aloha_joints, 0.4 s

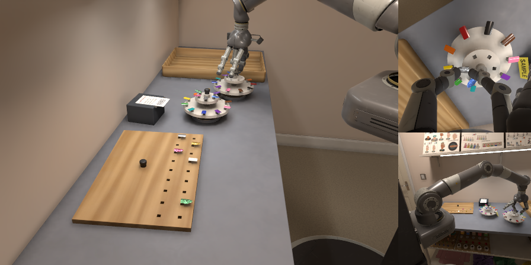R joints 7 68 -19 48 -5 77 -146, 785 -195 123, 1 -4 -100, -23 97 -4, 15, tips 0 -20 176, 30 125 157, 0 18 178, -30 124 157. Torso joints 777. Base. Camera -113 880 580, 63 -59 -50, -67 -74 2
[0.116, 1.186, -0.328, 0.837, -0.085, 1.338, -2.540, 0.10, 0.000, -0.020, 0.176, 0.030, 0.125, 0.157, 0.000, 0.018, 0.178, -0.030, 0.124, 0.157, 0.777, 0.000, 0.000, 0.000]

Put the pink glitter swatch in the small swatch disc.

[0.031, 1.050, -0.344, 1.013, -0.075, 1.309, -2.419, 0.10, 0.000, -0.021, 0.176, 0.030, 0.125, 0.156, 0.000, 0.018, 0.178, -0.030, 0.125, 0.157, 0.777, 0.000, 0.000, 0.000]
